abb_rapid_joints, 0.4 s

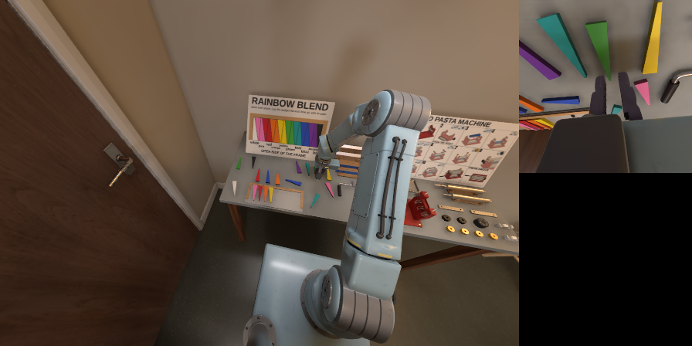R joints 4 50 10 102 -26 35 5, 580 31 37, 0 -1 -100, 6 -100 1, 17. Torso joints 525. Camera 12 201 724, 58 13 -80, 22 -98 0
MoveAbsJ [3.6,49.5,10.3,102.1,-25.6,34.9,5.2], vmax, fine, tool0;
g_MoveTo 17.3;
Set_torso [525.4];

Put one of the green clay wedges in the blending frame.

MoveAbsJ [3.6,50.8,10.5,101.5,-25.3,34.2,5.4], vmax, fine, tool0;
